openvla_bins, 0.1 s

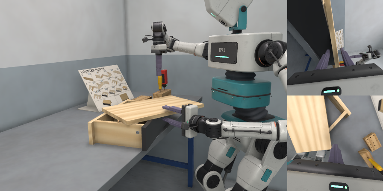R 88 -124 1356, 3 98 22, -30 -20 93, 0. L 101 82 1067, -60 -15 78, -3 -98 -22, 46. Base. Camera 420, -3 -98 -21

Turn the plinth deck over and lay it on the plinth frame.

128 128 128 128 128 128 0 128 128 131 128 135 130 92 128 128 128
